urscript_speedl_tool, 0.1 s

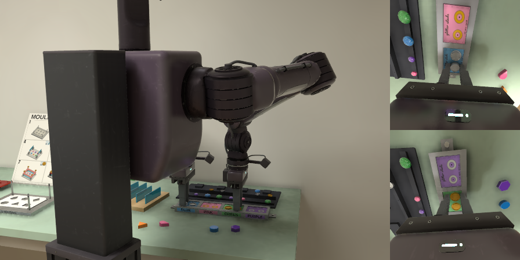R 129 466 1226, 0 100 0, -27 0 -96, 26. L -42 466 1274, 0 100 0, -28 0 -96, 22. Base. Camera 497, 0 18 98, 100 1 0

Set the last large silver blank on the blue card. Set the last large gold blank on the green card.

speedl(in_tool([0.000, 0.000, 0.000, 0.00, 0.00, 0.00]), a=5) # right
rq_move(169) # right
speedl(in_tool([0.000, 0.000, 0.000, 0.00, 0.00, 0.00]), a=5) # left
rq_move(169) # left
set_base([0.000, 0.000, 0.00])
